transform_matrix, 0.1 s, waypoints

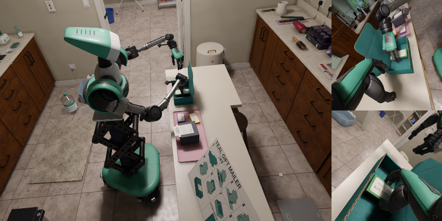R 474 168 921, 12 1 -99, -1 100 1, 51, tips 14 14 124, 23 80 125, 6 80 125, -10 43 56, -22 42 51. L 456 342 1032, -1 0 -100, -47 88 0, 63, tips 15 -8 124, 24 -86 125, 6 -86 125, -10 -40 66, -21 -39 60. Base. Camera 367 -1179 2007, -2 73 -68, 99 -6 -8
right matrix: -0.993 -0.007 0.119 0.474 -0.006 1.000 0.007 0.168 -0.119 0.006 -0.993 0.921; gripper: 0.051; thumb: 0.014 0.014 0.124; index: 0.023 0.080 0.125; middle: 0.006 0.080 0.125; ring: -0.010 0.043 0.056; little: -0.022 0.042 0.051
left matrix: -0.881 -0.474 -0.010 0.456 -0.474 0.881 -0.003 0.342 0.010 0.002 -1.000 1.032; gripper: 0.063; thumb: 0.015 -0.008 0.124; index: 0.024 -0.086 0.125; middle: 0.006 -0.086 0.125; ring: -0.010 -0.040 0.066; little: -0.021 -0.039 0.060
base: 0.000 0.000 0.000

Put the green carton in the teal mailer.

right matrix: -0.992 -0.004 0.124 0.476 -0.003 1.000 0.006 0.168 -0.124 0.006 -0.992 0.911; gripper: 0.036; thumb: 0.016 0.031 0.122; index: 0.023 0.071 0.125; middle: 0.006 0.071 0.124; ring: -0.011 0.043 0.056; little: -0.021 0.042 0.052
left matrix: -0.884 -0.468 -0.007 0.457 -0.468 0.884 -0.003 0.342 0.007 0.000 -1.000 1.033; thumb: 0.015 -0.009 0.124; index: 0.024 -0.085 0.125
